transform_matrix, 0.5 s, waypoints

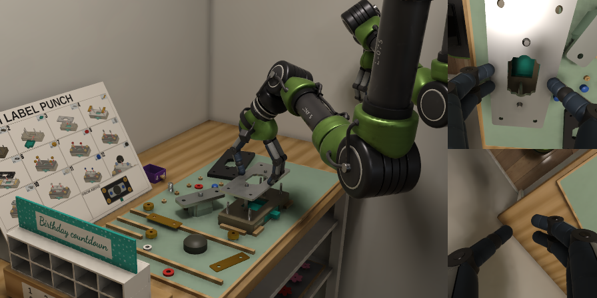R 292 -440 204, 0 -1 -100, 51 86 -1, 23, tips 0 -21 146, 12 19 147, -12 20 147. L 415 -12 112, -2 0 -100, 100 0 -2, 64, tips 0 40 145, 12 -42 147, -12 -42 147. Base. Camera -110 1019 630, 48 -80 -37, -85 -52 2
right matrix: -0.862 0.507 -0.003 0.292 0.507 0.862 -0.005 -0.440 0.000 -0.006 -1.000 0.204; gripper: 0.023; thumb: 0.000 -0.021 0.146; index: 0.012 0.019 0.147; middle: -0.012 0.020 0.147
left matrix: 0.003 1.000 -0.018 0.415 1.000 -0.003 0.001 -0.012 0.001 -0.018 -1.000 0.112; gripper: 0.064; thumb: 0.000 0.040 0.145; index: 0.012 -0.042 0.147; middle: -0.012 -0.042 0.147
base: 0.000 0.000 0.000

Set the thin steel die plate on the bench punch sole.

right matrix: -0.862 0.507 -0.003 0.292 0.507 0.862 -0.005 -0.440 0.000 -0.005 -1.000 0.204; index: 0.012 0.020 0.147; middle: -0.012 0.019 0.147
left matrix: 0.003 1.000 -0.018 0.415 1.000 -0.003 0.001 -0.011 0.001 -0.018 -1.000 0.089; gripper: 0.050; thumb: 0.000 0.003 0.133; index: 0.012 -0.011 0.140; middle: -0.012 -0.011 0.140
